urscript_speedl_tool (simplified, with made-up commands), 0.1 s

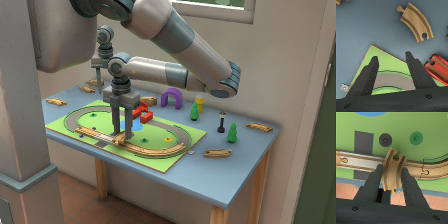R -149 617 1091, 0 100 0, 86 0 -51, 39. L -265 614 1485, 0 100 0, 99 0 12, 58. Base. Camera 678, 1 43 90, 100 -2 0

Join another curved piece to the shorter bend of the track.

right: speedl(in_tool([0.063, -0.224, 0.000, -0.01, -0.02, -1.04]), a=5)
right: rq_move(196)
left: speedl(in_tool([0.162, -0.089, 0.024, 0.05, 0.05, -0.66]), a=5)
left: rq_move(140)
set_base([0.000, 0.000, 0.00])
